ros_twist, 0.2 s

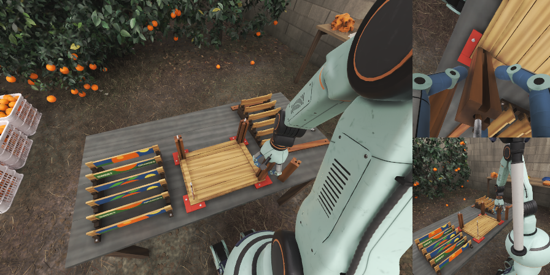R 270 -153 122, -1 -1 -100, 100 1 -1, 43, tips 0 -29 146, 25 15 147, -26 15 146. Base. Head -18 52. Camera 44 186 721, 59 -20 -79, -32 -95 0

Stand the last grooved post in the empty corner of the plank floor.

twist: {linear: {x: 0.000, y: 0.000, z: 0.000}, angular: {x: 0.00, y: 0.00, z: 0.00}}
gripper: {position: 0.047}
thumb: {thumb_x: 0.000, thumb_y: -0.008, thumb_z: 0.000}
index: {index_x: 0.006, index_y: 0.006, index_z: 0.000}
middle: {middle_x: 0.000, middle_y: 0.000, middle_z: 0.000}
cmd_vel: {linear: {x: 0.000, y: 0.000}, angular: {z: 0.00}}
head: {pan: 0.00, tilt: 0.00}
